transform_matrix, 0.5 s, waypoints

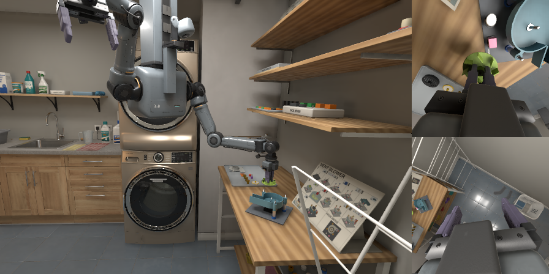R 508 -500 1645, 43 0 -90, 0 -100 0, 94. L 506 447 1021, 0 0 -100, -15 -99 0, 16. Base. Camera 1111 -682 1515, -71 68 -19, 69 72 3
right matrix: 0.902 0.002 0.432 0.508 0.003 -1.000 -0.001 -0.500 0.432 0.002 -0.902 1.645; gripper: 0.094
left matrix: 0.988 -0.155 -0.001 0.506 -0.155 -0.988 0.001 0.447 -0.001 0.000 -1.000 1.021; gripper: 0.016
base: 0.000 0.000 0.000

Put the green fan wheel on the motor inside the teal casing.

left matrix: 0.750 -0.662 -0.001 0.585 -0.662 -0.750 -0.004 0.344 0.001 0.004 -1.000 1.027; gripper: 0.000
